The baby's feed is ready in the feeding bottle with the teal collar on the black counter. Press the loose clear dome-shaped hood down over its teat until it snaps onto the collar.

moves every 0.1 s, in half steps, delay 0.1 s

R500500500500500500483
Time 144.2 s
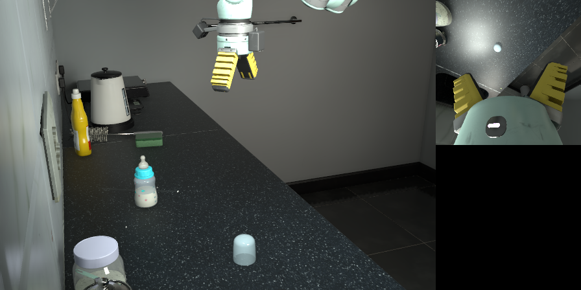C519 R508550484501600500545499589087e548503482

R501510492
R503524475e508492486
R506540457
R504554441
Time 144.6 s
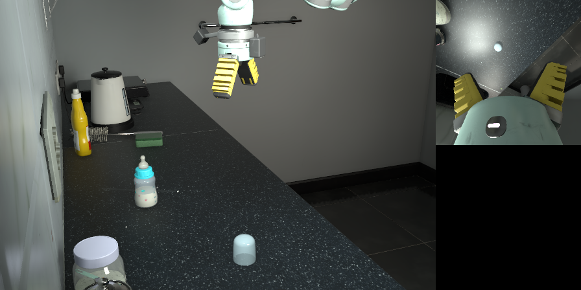C519 R509554481501600500545499589084e548503481

R506558436e506520490
R508554436499500504500e504530495
R509544450e501526498
R506528462
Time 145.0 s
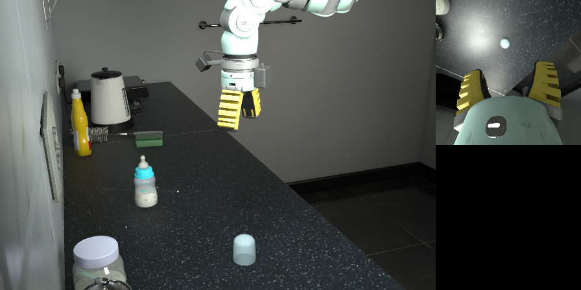C519 R510566468500600500545500589071e549506478

R505514476
hold
hold
hold
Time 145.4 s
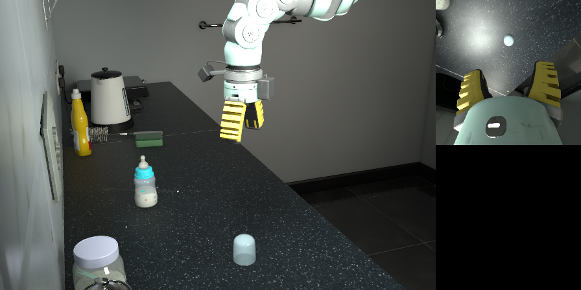C519 R511568463500600500545500589071e548508477

R501504498
R500512500e500512500
R500522500e500524500
R500532500e500536500
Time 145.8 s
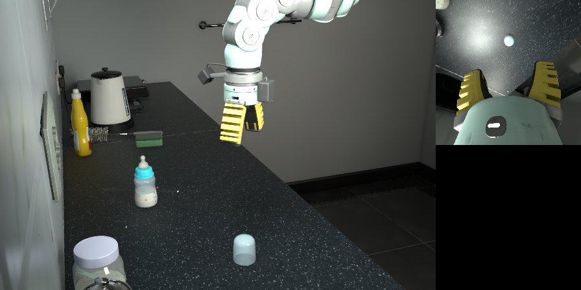C519 R511570463500600500545500589071e548509477

R500542500e498542499
R499552502e497548501
R500552500e497546501
R500542500e500540500
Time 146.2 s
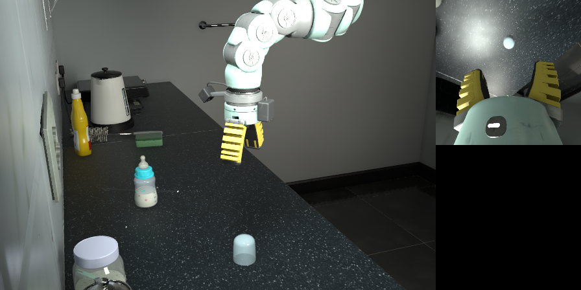C519 R511580463500600500545500589071e548517477

R500536500e500538500
R500536500e500538500
R500540500e498540499
R499540502e498540499
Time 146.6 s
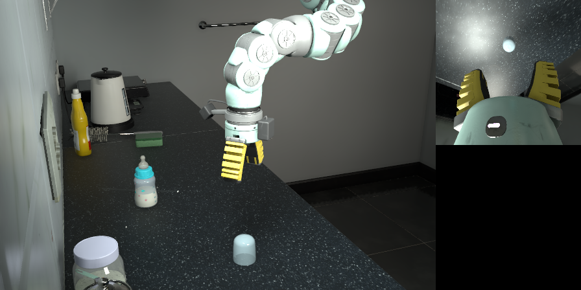C519 R511588463500600500545500589071e548526477

R499540502e500540500
R500538500e500540500
R500540500e500542500
R500540500e500542500
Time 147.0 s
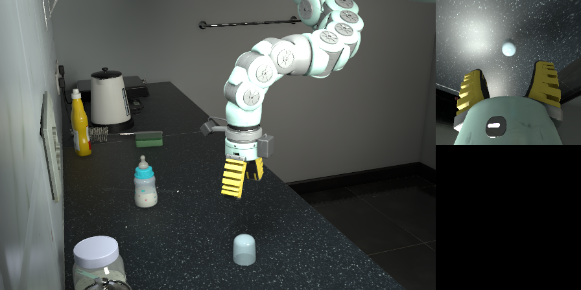C519 R511597463500600500545500589071e548534477

R500540500e500542500
R500542500e498542499
R500540500e498540499
R500538500e500538500
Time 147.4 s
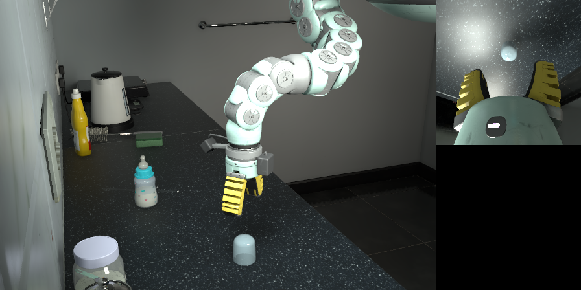C519 R511606463500600500545500589071e548543477

R500538500e500538500
R500538500e500538500
R500532500e501536498
R500524500e501532496
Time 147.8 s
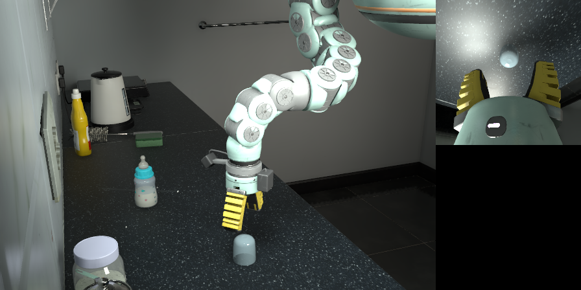C519 R511614463500600500545500589071e548552477

R500514500e501520498
hold
hold
hold
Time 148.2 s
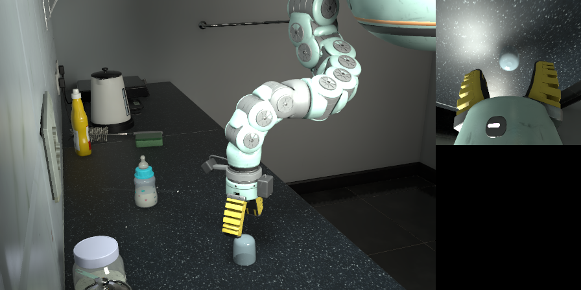C519 R511616463500600500545500589071e549556477

hold
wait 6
R499522502
R499544502
R499558504
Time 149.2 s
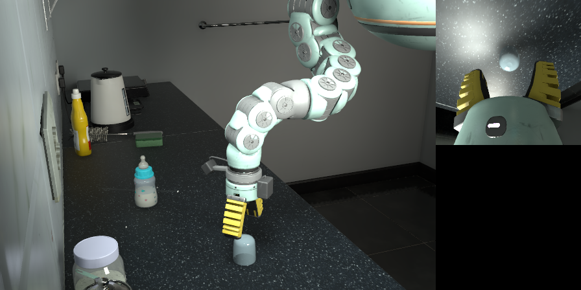C519 R511618463500600500545500589071e548557477

R501560503501500498500
R499550502
R502534501
R500518500
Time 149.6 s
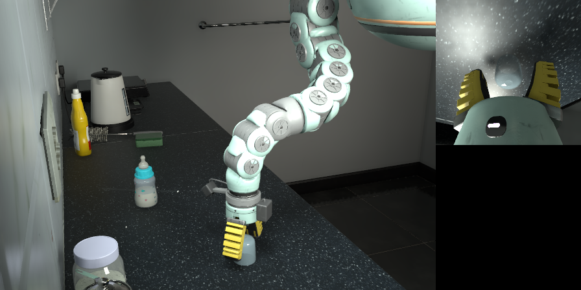C519 R511630464501600500545499589071e545563479

hold
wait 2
R500500500500500500467
hold
hold
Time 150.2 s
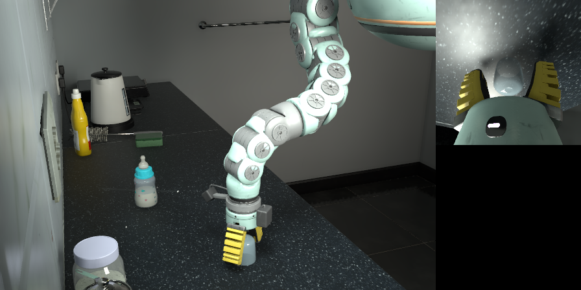C519 R511632463500600500545500589071e545564480

hold
hold
hold
hold
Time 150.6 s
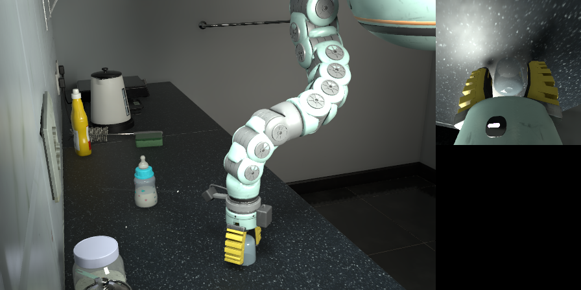C519 R511632463500600500545500589053e545564480

hold
hold
hold
hold
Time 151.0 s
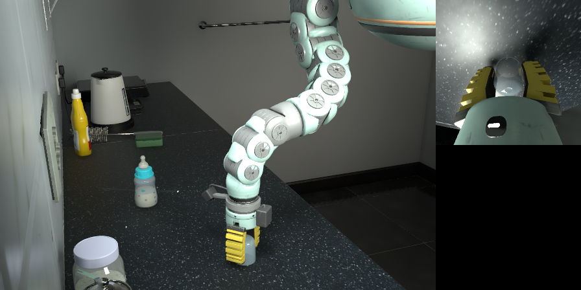C519 R511632463500600500545500589042e545564480

R502500501500500500496
hold
R500500500
hold
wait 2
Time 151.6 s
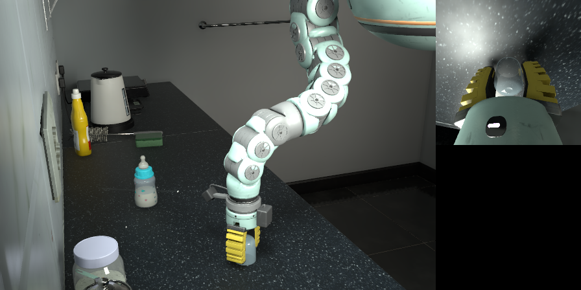C519 R511632463500600500545500589042e545564480

hold
R497482501
R493460502499500502500
R486438508497500503500
R476424517495500502500
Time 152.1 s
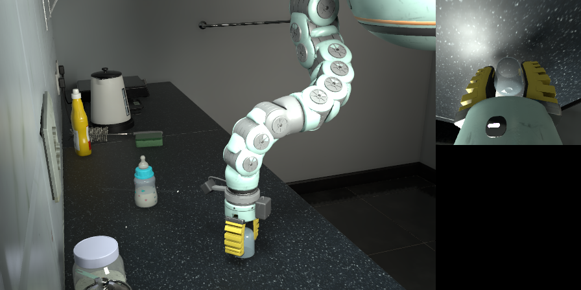C519 R510626464499600499545501589042e546562479

R462420532496500500500
R449424542496500500500
R438432553495500502500e454474502
R433440562497500503500e441468496
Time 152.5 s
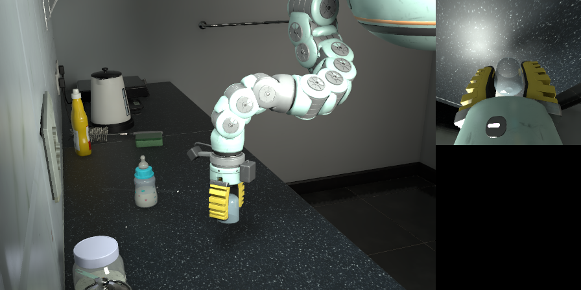C519 R501610472498600495545506589042e543556480

R429452571497500503500e432466499
R430460576497500503500e424470509
R428468579495500502500e418478524
R428472581495500502500e415482536
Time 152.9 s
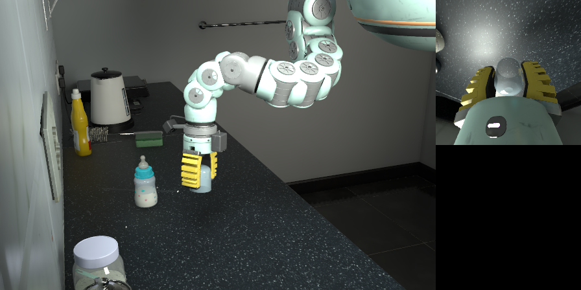C519 R487600487496600492545509589042e530549480

R428478581497500503500e413486546
R429482582497500503500e417492558
R431486585495500502500e422490568
R434488588495500502500e428486575
